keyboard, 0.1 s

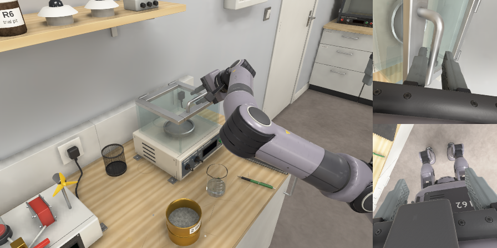R 582 313 703, 0 100 0, 100 0 7, 94. L 37 420 805, -58 63 51, -48 -77 41, 26. Camera 708, 0 55 83, 100 1 0

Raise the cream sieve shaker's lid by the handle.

L> a1 f2 w1 x18
